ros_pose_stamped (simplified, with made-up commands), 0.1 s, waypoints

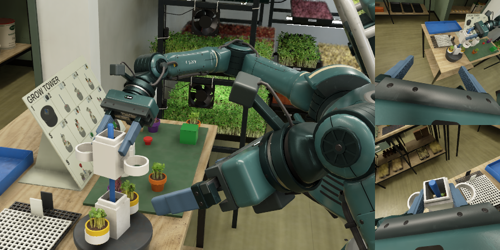R 535 -122 286, 37 72 -58, 89 -46 0, 54. L 384 271 439, 63 -54 -56, -66 -75 0, 110. Base. Camera 424 759 737, -5 -91 -41, -100 3 4
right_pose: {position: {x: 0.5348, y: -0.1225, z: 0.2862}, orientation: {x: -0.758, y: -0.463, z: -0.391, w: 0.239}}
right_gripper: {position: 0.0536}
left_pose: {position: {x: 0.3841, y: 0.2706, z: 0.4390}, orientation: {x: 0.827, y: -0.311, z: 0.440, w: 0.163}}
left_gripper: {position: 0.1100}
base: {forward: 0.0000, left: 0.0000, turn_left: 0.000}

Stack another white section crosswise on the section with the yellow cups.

right_pose: {position: {x: 0.5342, y: -0.1230, z: 0.2445}, orientation: {x: -0.759, y: -0.463, z: -0.391, w: 0.238}}
right_gripper: {position: 0.0449}
left_pose: {position: {x: 0.3842, y: 0.2701, z: 0.4384}, orientation: {x: 0.824, y: -0.314, z: 0.443, w: 0.162}}
base: {forward: 0.0001, left: 0.0004, turn_left: -0.001}
